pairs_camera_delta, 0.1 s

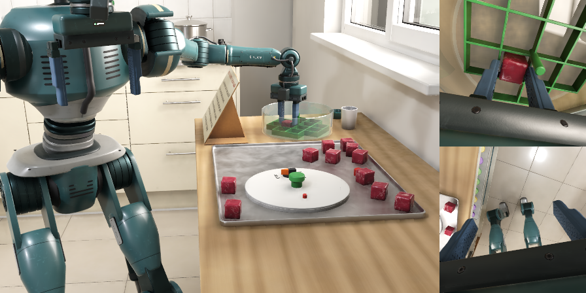R -189 -86 803, 2 95 31, -83 19 -52, 110. L 228 -87 1693, 2 95 31, 82 16 -55, 38. Base. Camera 492, -2 -95 -31

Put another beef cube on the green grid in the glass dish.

R: position x=+0 y=+0 z=+0 | L: position x=+1 y=-23 z=-11 grip=+12 | base forward=+0 left=+0 turn_left=+0.0
